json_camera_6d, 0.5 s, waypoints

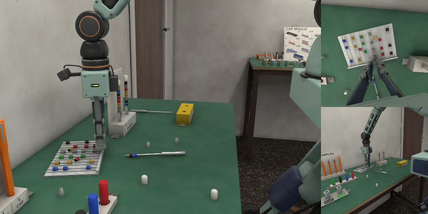R -153 83 754, 0 96 29, -12 -29 95, 14. Base. Camera 340, 0 -96 -29
{"arm": {"position": [-0.153, 0.083, 0.754], "rotation": [-0.992, 0.040, -0.118, -0.124, -0.290, 0.949], "gripper": 0.014}, "base": [0.000, 0.000, 0.000]}

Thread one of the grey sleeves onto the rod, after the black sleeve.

{"arm": {"position": [-0.176, 0.086, 0.759], "rotation": [-0.991, 0.038, -0.131, -0.137, -0.290, 0.947], "gripper": 0.014}, "base": [0.000, 0.000, 0.000]}
